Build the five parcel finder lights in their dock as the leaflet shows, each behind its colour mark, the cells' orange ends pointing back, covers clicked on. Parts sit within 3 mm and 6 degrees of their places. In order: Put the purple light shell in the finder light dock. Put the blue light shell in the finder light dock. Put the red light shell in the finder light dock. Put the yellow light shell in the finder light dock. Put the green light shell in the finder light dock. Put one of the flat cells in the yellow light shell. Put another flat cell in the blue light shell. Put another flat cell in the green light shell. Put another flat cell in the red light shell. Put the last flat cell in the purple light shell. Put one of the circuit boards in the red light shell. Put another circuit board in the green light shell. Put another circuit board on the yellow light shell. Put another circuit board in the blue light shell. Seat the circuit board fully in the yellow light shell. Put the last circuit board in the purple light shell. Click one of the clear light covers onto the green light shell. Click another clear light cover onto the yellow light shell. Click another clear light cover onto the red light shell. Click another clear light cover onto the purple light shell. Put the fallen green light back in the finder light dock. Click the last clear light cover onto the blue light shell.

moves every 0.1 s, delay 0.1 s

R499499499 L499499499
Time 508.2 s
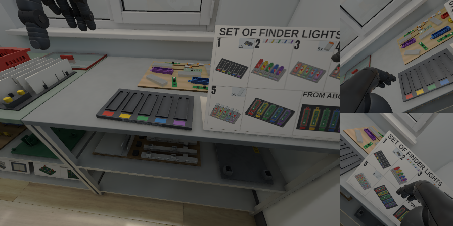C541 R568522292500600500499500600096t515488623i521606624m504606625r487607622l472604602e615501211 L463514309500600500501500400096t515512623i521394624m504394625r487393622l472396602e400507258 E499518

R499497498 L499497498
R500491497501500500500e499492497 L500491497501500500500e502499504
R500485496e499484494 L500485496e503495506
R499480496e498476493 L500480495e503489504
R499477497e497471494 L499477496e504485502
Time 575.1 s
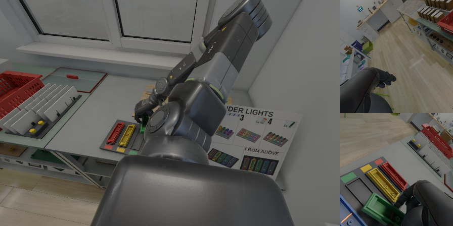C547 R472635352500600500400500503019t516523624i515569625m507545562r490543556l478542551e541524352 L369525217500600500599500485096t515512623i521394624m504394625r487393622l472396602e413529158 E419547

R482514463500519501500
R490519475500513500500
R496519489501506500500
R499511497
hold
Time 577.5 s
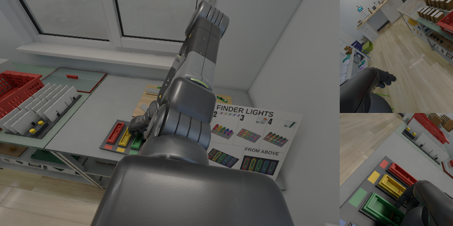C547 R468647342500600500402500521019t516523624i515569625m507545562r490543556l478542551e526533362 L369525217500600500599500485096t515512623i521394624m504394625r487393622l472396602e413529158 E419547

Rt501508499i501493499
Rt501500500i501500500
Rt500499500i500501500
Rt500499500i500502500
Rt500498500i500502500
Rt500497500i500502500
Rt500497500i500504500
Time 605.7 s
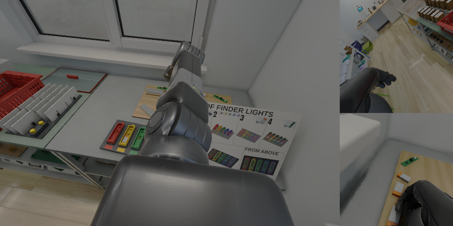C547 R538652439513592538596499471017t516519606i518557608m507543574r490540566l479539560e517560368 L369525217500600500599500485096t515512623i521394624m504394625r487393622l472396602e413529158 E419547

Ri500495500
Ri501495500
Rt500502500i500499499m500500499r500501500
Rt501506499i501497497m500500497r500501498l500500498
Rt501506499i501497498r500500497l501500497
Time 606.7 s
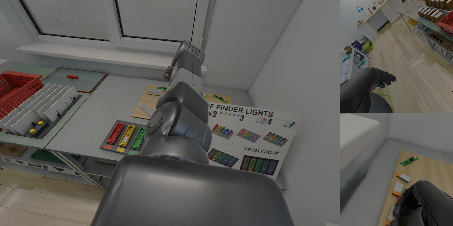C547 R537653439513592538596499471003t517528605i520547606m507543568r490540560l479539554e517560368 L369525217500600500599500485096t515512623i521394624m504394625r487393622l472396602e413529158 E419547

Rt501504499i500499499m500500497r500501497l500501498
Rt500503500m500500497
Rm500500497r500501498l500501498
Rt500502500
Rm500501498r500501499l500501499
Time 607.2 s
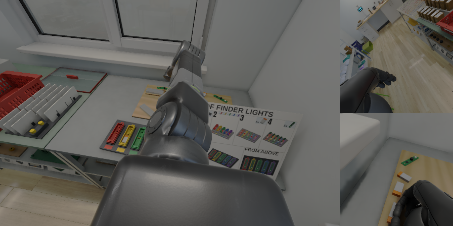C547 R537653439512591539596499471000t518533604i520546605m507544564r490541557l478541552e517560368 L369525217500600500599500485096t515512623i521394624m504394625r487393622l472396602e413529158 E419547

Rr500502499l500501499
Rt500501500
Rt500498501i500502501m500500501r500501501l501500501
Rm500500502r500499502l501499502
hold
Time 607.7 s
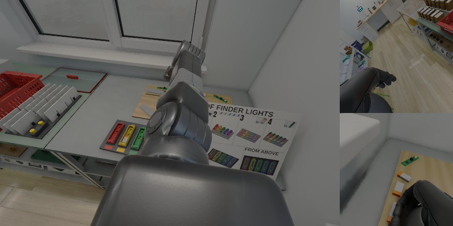C547 R537653439512591539596499471000t518533605i520548606m507545565r490542557l479541552e518560368 L369525217500600500599500485096t515512623i521394624m504394625r487393622l472396602e413529158 E419547

Rt499497502i499505502m500500502r500499502
Rt498492503i497516503m500501503r500498503l500499503
Rt498487504i497524502m500499507r500499507l500499503
Rt498487502i497525500m500499504
Rt497488501i497521499m500500503r500500504l500500502
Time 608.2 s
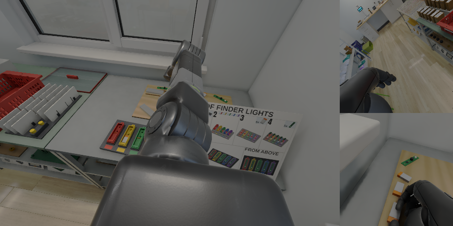C547 R537653439512591539596500471020t516522608i518569607m507544571r490540564l478539555e518560368 L369525217500600500599500485096t515512623i521394624m504394625r487393622l472396602e413529158 E419547

Ri497515499m500500503r500500502
Rt500498499i498510500m500500504l500500502
Ri499506501m499500504
R500499499m499500504l500500502
R500495499i500501502
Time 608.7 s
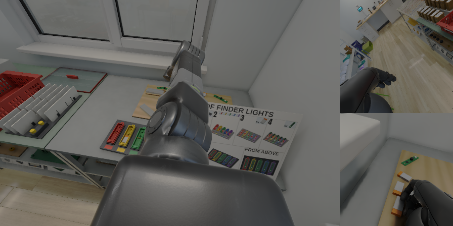C547 R537653439513591539596499471032t515517607i516583606m506544575r490540566l478539558e518560368 L369525217500600500599500485096t515512623i521394624m504394625r487393622l472396602e413529158 E419547

R499489499i499499502m500500501l501500501
R499483499i500496501m501500499l501500501
R499481498i500495500m501500498
R500482499i501495500
R500487499m500500499
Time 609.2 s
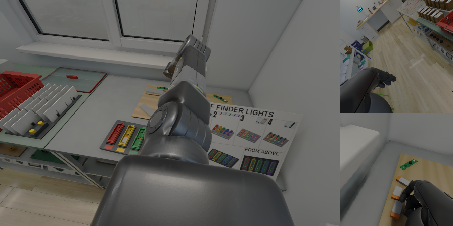C548 R537645439512591539596500471030t516517607i516578608m507543575r490540566l479539559e522555367 L368525216500600500599500485096t515512623i521394624m504394625r487393622l472396602e413529158 E419547

R500492499
R500495499
hold
hold
R503490497
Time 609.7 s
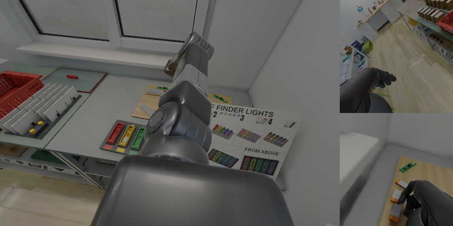C548 R537644439512591539596500471029t516517607i516577608m506543574r490540566l479539559e523554367 L369525216500600500599500485096t515512623i521394624m504394625r487393622l472396602e413529157 E419547

R508484496
R513495494
R515513493
R510522495
R504519498
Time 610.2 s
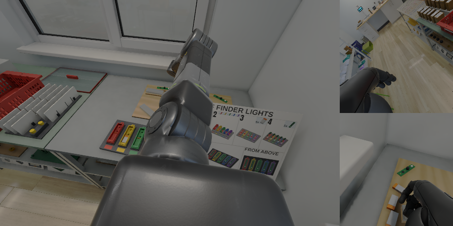C547 R543646437512591539596500471029t516517607i516577608m506543574r490540566l479539559e524552367 L368525216500600500599500485096t515512623i521394624m504394625r487393622l472396602e413529158 E419547

R500511499
hold
hold
hold
hold
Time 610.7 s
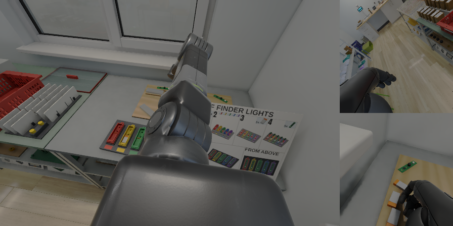C548 R543649437512591539596500471029t516517607i516577608m506543574r490540566l479539559e522554367 L368525216500600500599500485096t515512623i521394624m504394625r487393622l472396602e413529157 E419547

R499503499
R499507499
R499509499
R499507499
R499504499
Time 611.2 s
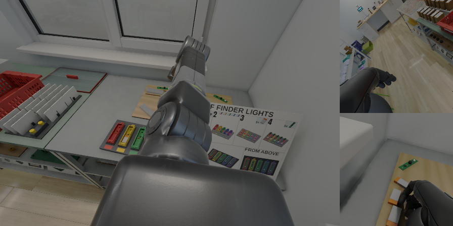C547 R543652437512591539596500471029t516517607i516577608m506543574r490540566l479539559e520557368 L369525216500600500599500485096t515512623i521394624m504394625r487393622l472396602e413529158 E419547

R499504499
Rr500500501
Rt501502500i500497500
Rt501505500i500495500
Ri500495500
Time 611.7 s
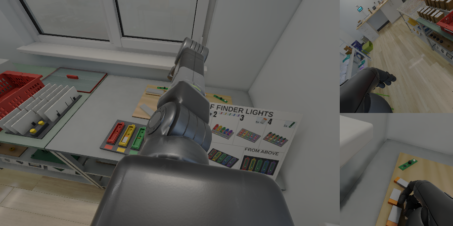C547 R543652437513592538596499471026t516518607i517575608m506543574r490540566l479539559e520558368 L369525217500600500599500485096t515512623i521394624m504394625r487393622l472396602e413529158 E419547

Rt500504500i500495500
R499504499501500501500i500495500
Rt500502500i500495500
Ri501495500
Rt501503500i501495500
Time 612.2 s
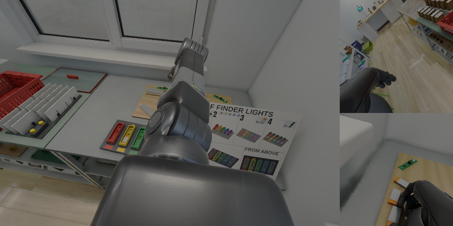C547 R543652437513592538595499470018t516523607i517568608m506543574r490540565l479539559e520558368 L369525217500600500599500485096t515512623i521394624m504394625r487393622l472396602e413529158 E419547

Rt501503500i501495500
Rt501504500i500495500
Ri500495500
Rt500503500i500495500
Rt500503500i500495500
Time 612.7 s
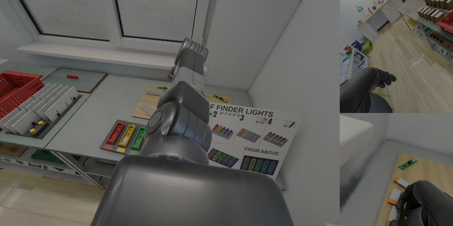C547 R543652437513592538595499470009t517528607i518560608m506543574r490540565l479539559e520558368 L369525217500600500599500485096t515512623i521394624m504394625r487393622l472396602e413529158 E419547

Rt500504500i501495500
Rt500504500i501495500
Rt500504500i501495500
Rt500504500i500495500
Rt500504500i500496500
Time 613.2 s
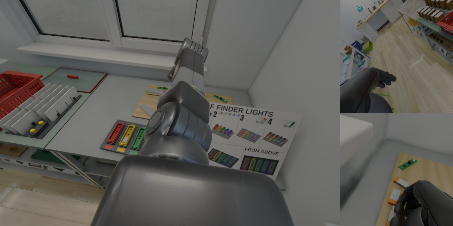C547 R543652437513592538595499470000t517534607i519554608m506543574r490540565l479539559e520558368 L369525217500600500599500485096t515512623i521394624m504394625r487393622l472396602e413529158 E419547

Rt500504499
Rt500504499
Ri500499499
Rt500504500
Rt500504500
Rt500504500
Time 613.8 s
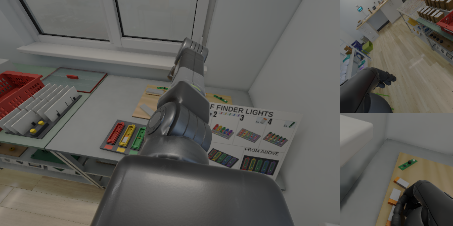C547 R543652437513592538595499470000t517539606i519552608m506543574r490540565l479539559e520558368 L369525217500600500599500485096t515512623i521394624m504394625r487393622l472396602e413529158 E419547

Rt501501499i501497499m500500499r500501500
Rt501501498i501496498m500500497r500501498l500500498
Rt500499499i500499499m500500498
Rt498491501i498511500r500501500l500500499
Rt498481501i497521500m500500502r500500502l500500501
Rt497479501i497522500
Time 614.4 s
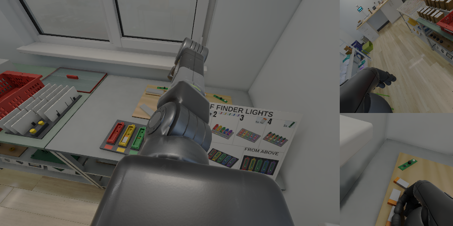C547 R543652437513592538596499470006t516532607i518561608m506543572r490540564l479539558e520558368 L369525217500600500599500485096t515512623i521394624m504394625r487393622l472396602e413529158 E419547

Rt498484501i498516500r500500502
Rt498488500i498513500r500500502l500500501
Rt498491500i499508500
R498504499t498493499i499506499
R498502499t499495499
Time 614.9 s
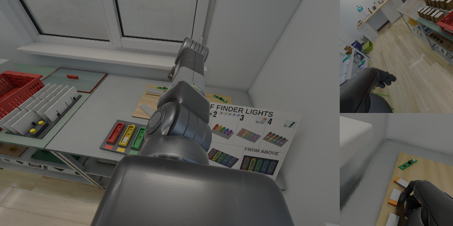C547 R543652438512591539595500470033t516514607i516580607m506543574r490540567l478539560e520557368 L369525217500600500599500485096t515512623i521394624m504394625r487393622l472396602e413529158 E419547

R497499499i500501500
R498493499t500498498i500499500r499501500
R498486499t500499498i500497500
R499481499t500502498i500497500r500500499e511490497
R499482498t500502499i500497500e510491497
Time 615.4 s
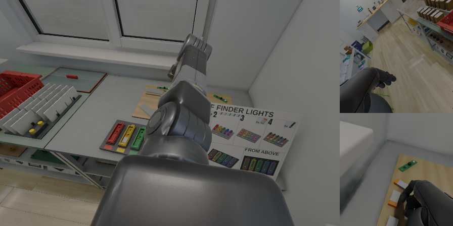C548 R543648437512591539596500471032t515514607i516579607m506543574r490541567l478540560e523554367 L369525216500600500599500485096t515512623i521394624m504394625r487393622l472396602e413529157 E419547

R500486498t500502499e507494498
R501490499t501501500e503497500
R500494499e502499500
hold
hold
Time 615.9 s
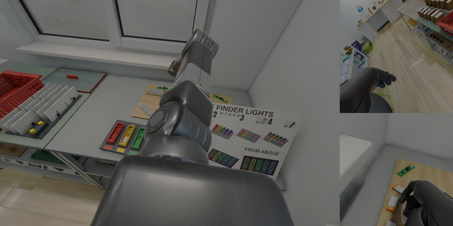C548 R543644437512591539596500471029t516516607i516578607m506543574r490540566l478540560e526551366 L369525216500600500599500485096t515512623i521394624m504394625r487393622l472396602e413529157 E419547

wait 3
R496490500
R492485502
R489496502500501500500
R488514503
R491522502
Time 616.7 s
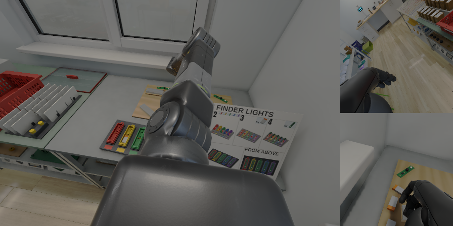C547 R539643438512591539595500470029t516516607i516578607m506543574r490540566l478540560e524553367 L369525216500600500599500485096t515512623i521394624m504394625r487393622l472396602e413529158 E419547

R496519501
R499510499
hold
hold
hold
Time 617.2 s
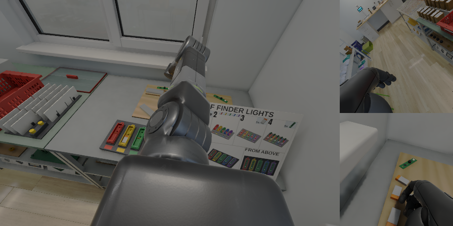C548 R538649438512591539595500470029t516516607i516578607m506543574r490540566l478540560e521557367 L369525216500600500599500485096t515512623i521394624m504394625r487393622l472396602e413529157 E419547

hold
R500503500
R500507500
R499509499
R499507499
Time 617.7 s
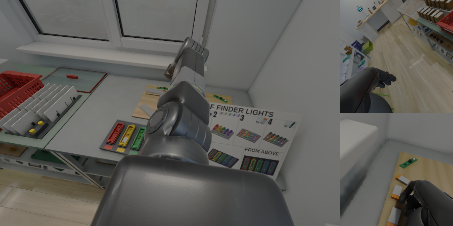C548 R538651439512591539595500470029t516516607i516578607m506543574r490540566l478540560e519559368 L369525216500600500599500485096t515512623i521394624m504394625r487393622l472396602e413529157 E419547

R500504499
R500502498
hold
R499502499
Rm500501501
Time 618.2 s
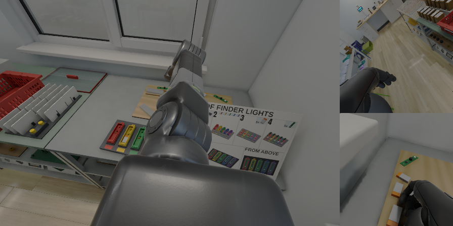C547 R538653439513591539595500470029t516516607i516578607m506543574r490540566l478540560e518560368 L369525216500600500599500485096t515512623i521394624m504394625r487393622l472396602e413529158 E419547

Rt500504499i500498500
Rt500506499i500495500
hold
Ri500495500
Ri500495500
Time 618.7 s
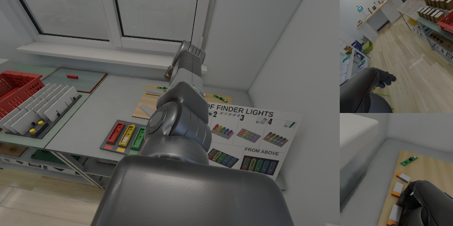C547 R538653439513591538595499470022t516522606i517573607m506543574r490540566l478540560e518560368 L369525217500600500599500485096t515512623i521394624m504394625r487393622l472396602e413529158 E419547

Rt500498500i500500501
Rt500499500i500499499m500500499r500500499l501500499
Rt500503499i500497498m500500497r500500497l501500497
Rt501505499i501494498
Rm500500497r500500497l501500497
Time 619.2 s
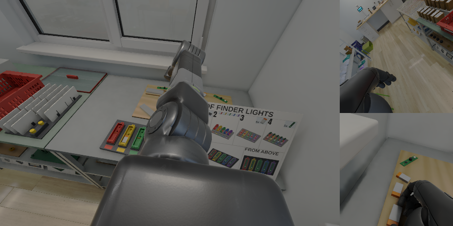C547 R538653439513591538595499470022t517521606i517571607m506544572r490540564l479540557e518560368 L369525217500600500599500485096t515512623i521394624m504394625r487393622l472396602e413529158 E419547

Rt500504499m500500497r500500497l500500498
Rm500500497r500500497l500500498
Rm500500497r500500497l500500498
Rm500500497r500500497l500501498
hold
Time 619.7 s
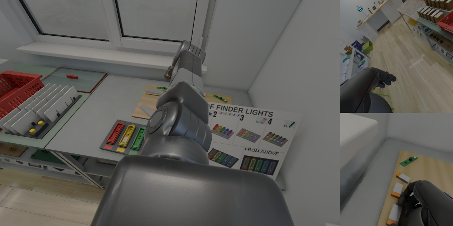C547 R538653439513591538595499470022t517521607i517571607m506544568r490540560l479540554e518560368 L369525217500600500599500485096t515512623i521394624m504394625r487393622l472396602e413529158 E419547

Rm500500497r500501498l500501498
hold
Rm501500497r500501498l500501498
hold
Rm500500497r499501499
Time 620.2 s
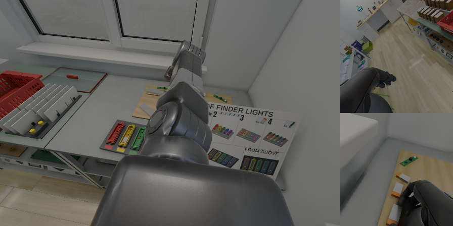C547 R538653439513591539595500470022t517521607i517571607m507545565r490541557l478542551e518560368 L369525217500600500599500485096t515512623i521394624m504394625r487393622l472396602e413529158 E419547

hold
hold
Rt499504499r500502499
hold
hold
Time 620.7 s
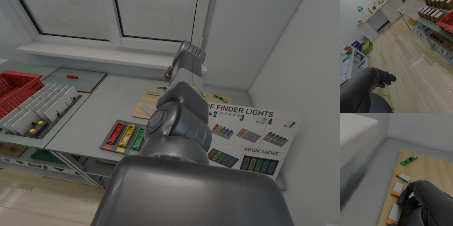C547 R538653439513591539595500470022t517521607i517571607m506544563r490543556l478542551e518560368 L369525217500600500599500485096t515512623i521394624m504394625r487393622l472396602e413529158 E419547

R499488499
R497475496500501500500
R490466485500506500500t500503499i501495499
R479467471500511500500i501496499m500500501r500500501
R470477458501516500500i501495499l501500501
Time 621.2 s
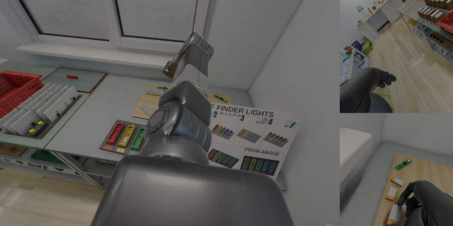C548 R534642433515592537593500463022t517521607i517571608m506544563r490543556l478542551e525551366 L368525216500600500599500485096t515512623i521394624m504394625r487393622l472396602e413529157 E419547

R465488451501520500500t499504498e507496498
R462496448500522500500
R461499447499522500500r500500499l500500499
R461500446499522500500t500504499i500494498m500501499
R462500446499522500500
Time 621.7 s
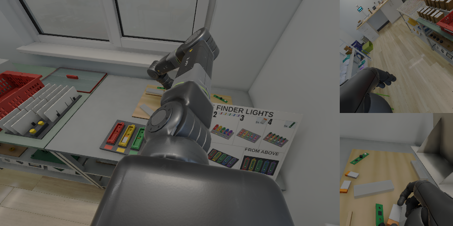C548 R516639407528591530573500432022t516522606i517572608m506545563r490543556l478542551e526551366 L368525216500600500599500485096t515512623i521394624m504394625r487393622l472396602e413529157 E419547

R462499446499523500500
R462499447499523500500
R462500447500522500500
R462500447500522500500
R461500446499523500500
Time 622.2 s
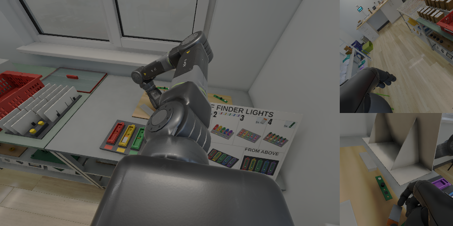C548 R497639380537591518542501409022t516521607i517571608m506545563r490543556l478542551e522554367 L368525216500600500599500485096t515512623i521394624m504394625r487393622l472396602e413529158 E419547

R462499446499523500500
R463499446499522500500
R463499446499522501500
R462500446499523501500
R463500447499522500500
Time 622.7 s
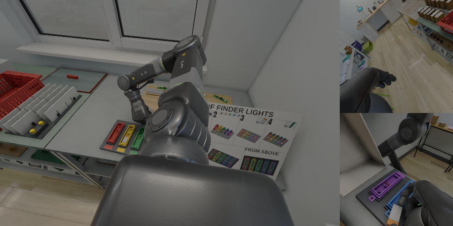C547 R478639353541591502505500400022t516521607i517571608m506545563r490543556l478542551e518557368 L369525217500600500599500485096t515512623i521394624m504394625r487393622l472396602e413529158 E419547

R467501452499520500500
R472503459500517501500
R481509473500512501500
R491515486499506500500
R497512494499503500500
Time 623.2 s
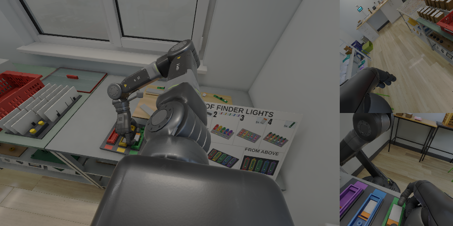C547 R466643336540591492481500402022t516521607i517571608m506545563r490543556l478542551e513561369 L369525217500600500599500485096t515512623i521394624m504394625r487393622l472396602e414529158 E419547

Rt500502499i501496498m500499501l500500501
Rt500501499m500499502r500499502l500499502
R501499499m500499503r500499503
Ri500497499m500499503r500499503l501499502
Rm500500503l501499502
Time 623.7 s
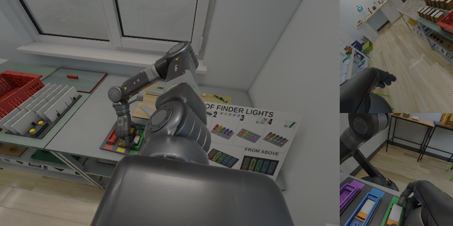C547 R466644336540591491480500402022t516521607i517571608m506544566r490542559l478541553e513561369 L369525217500600500599500485096t515512623i521394624m504394625r487393622l472396602e413529158 E419547

R502501500500501501500
R502503500
R501505499500501500500
R500505499
R500505499
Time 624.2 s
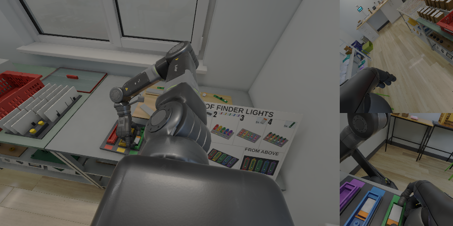C547 R466647336540591491478500402022t516521607i517571608m506544567r490542560l479540554e513562369 L369525217500600500599500485096t515512623i521394624m504394625r487393622l472396602e413529158 E419547

R500504499
hold
R501500500
hold
hold
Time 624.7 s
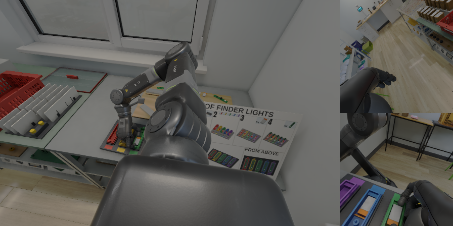C547 R467648336539591491478500402022t516521607i517571608m506544567r490542560l479540554e512562369 L369525217500600500599500485096t515512623i521394624m504394625r487393622l472396602e413529158 E419547

R500499499
hold
Ri500498499r500500501
R500499499t500501500i500499500r500500501
Rt500499500i500501500r500500499
Rt500498500r500500499
Rt500497500i500503500
Rt500498500m500499503r500500502l500500502
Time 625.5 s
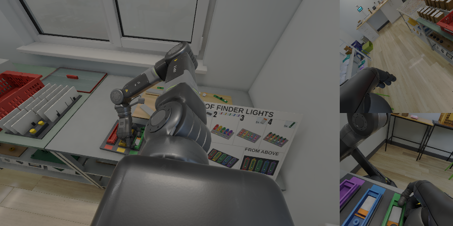C547 R466648336539591491478500402024t516520607i517572608m506544567r490542559l479540554e512562369 L369525217500600500599500485096t515512623i521394624m504394625r487393622l472396602e414529158 E419547

Rm500499505l500499504
Rl500499502
R500497499t500498500i499504500r500500502l500500502
R500485499
R501474503501498500500r500499503
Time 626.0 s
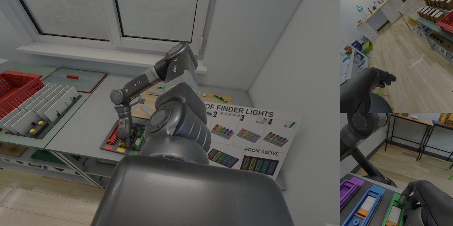C547 R466647336540591491478500402028t516517607i516576608m506543572r490541562l478539558e513561369 L369525217500600500599500485096t515512623i521394624m504394625r487393622l472396602e414529158 E419547

R502476521501490501500m500500501r500499503l501500501
R503485542500481503500r500500502
R505493556500475504500i500499500m500500502r500500501l500500501
R507498562500471504500l500500501
R511499563500469504500r500499501
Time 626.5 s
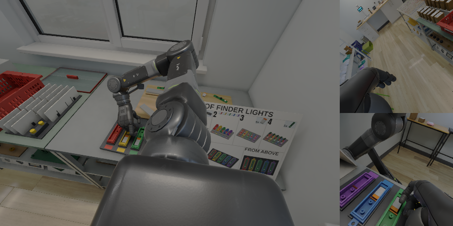C547 R468639355536593502506500400029t516516607i516578608m506543574r490541565l479539559e512561369 L369525217500600500599500485096t515512623i521394624m504394625r487393622l472396602e413529158 E419547

R515499562499468504500
R520499562499466504500
R524499561498464504500
R529499559498463504500
R534499557497462504500
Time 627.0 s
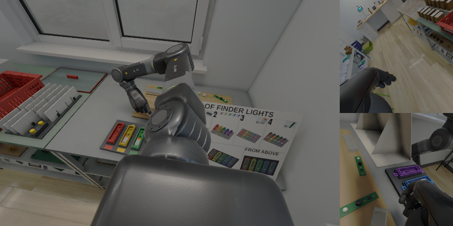C548 R478639390520596517565500424029t516516607i516577608m506543574r490540566l479539560e511562369 L369525217500600500599500485096t515512623i521394624m504394625r487393622l472396602e414529158 E419547

R540499554497461503500
R545498551496461503500e524485497 Le500500500
R550498547496461502500e531483495
R553499542495461502500e532480493
R557499537495461500500e533476490
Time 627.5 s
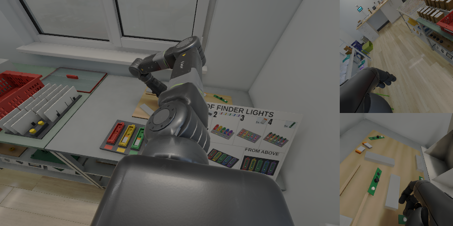C548 R498639413504598517597500475029t516516607i516577608m506543574r490540566l479539560e524554367 L368525216500600500599500485096t515512623i521394624m504394625r487393622l472396602e414529157 E419547

R560499534495461500500
R562499528495462500500
R564498522496464499500
R566498517496465498500e530480483
R565498514496467498500
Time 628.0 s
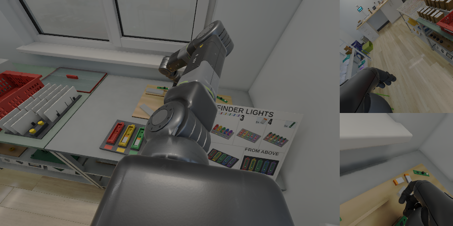C548 R528639428496600508592500539029t516516607i516577608m506543574r490540566l479539560e539541359 L369525216500600500599500485096t515512623i521394624m504394625r487393622l472396602e413529157 E419547

R566500510497468497500
R566502507498469497500e522495486
R557508503498474497500e519506490
R548514501498479498500e515515494
R530519500499486498500e507519500
